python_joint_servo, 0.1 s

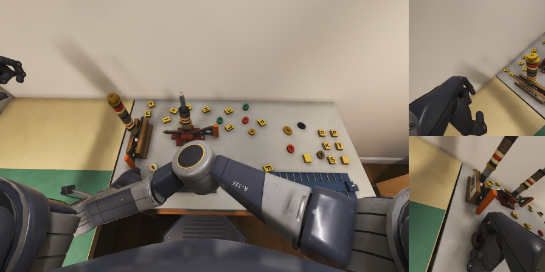R joints -61 63 -88 41 39 -92 133, 253 273 757, 3 7 -100, 92 -38 0, 31, tips 15 15 107, 16 79 108, 6 44 74, -10 40 66, -21 39 60. L joints 86 74 -47 83 83 -96 -19, 419 499 1079, -1 -9 -100, -98 18 0, 26, tips 16 -19 107, 16 -75 108, 6 -44 74, -10 -40 66, -21 -39 59. Torso joints 569. Base. Head 1 60. Camera 98 4 1414, 50 1 -87, 2 -100 0
right.servo_j([-1.069, 1.102, -1.535, 0.708, 0.685, -1.613, 2.324])
right.gripper.move(0.031)
right.move_thumb(0.015, 0.015, 0.107)
right.move_index(0.016, 0.079, 0.108)
right.move_middle(0.006, 0.044, 0.074)
right.move_ring(-0.010, 0.040, 0.066)
right.move_little(-0.021, 0.039, 0.060)
left.servo_j([1.493, 1.284, -0.816, 1.456, 1.456, -1.672, -0.324])
left.gripper.move(0.026)
left.move_thumb(0.016, -0.019, 0.107)
left.move_index(0.016, -0.075, 0.108)
left.move_middle(0.006, -0.044, 0.074)
left.move_ring(-0.010, -0.040, 0.066)
left.move_little(-0.021, -0.039, 0.059)
torso.move(0.569)
base.move(0.000, 0.000, 0.000)
head.move(0.016, 1.047)

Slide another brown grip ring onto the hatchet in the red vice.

right.servo_j([-1.071, 1.099, -1.537, 0.703, 0.685, -1.609, 2.325])
right.gripper.move(0.025)
right.move_thumb(0.016, 0.019, 0.106)
right.move_index(0.017, 0.074, 0.107)
right.move_middle(0.007, 0.044, 0.073)
left.servo_j([1.492, 1.285, -0.816, 1.455, 1.456, -1.672, -0.324])
left.gripper.move(0.025)
left.move_thumb(0.016, -0.019, 0.108)
left.move_index(0.017, -0.075, 0.108)
